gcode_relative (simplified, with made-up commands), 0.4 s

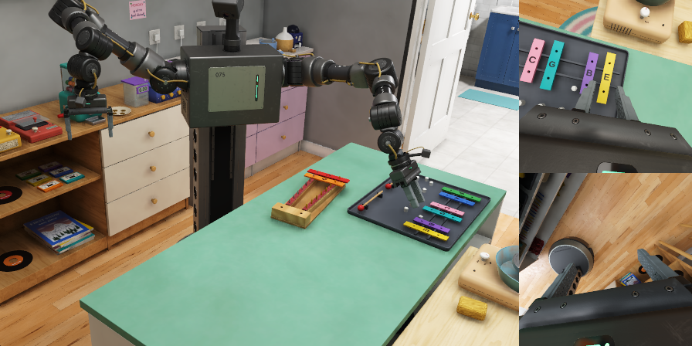R 350 -528 1026, 0 0 -100, 0 -100 0, 110. L 733 428 883, 47 34 -82, 59 -81 0, 36. Base. Camera 1994 -528 1688, -85 29 -44, 30 95 5

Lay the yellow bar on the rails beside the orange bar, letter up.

T2 G91 G1 X23.9 Y14.0 Z-37.3 A1.0 B-1.1 C-0.3 S36.1
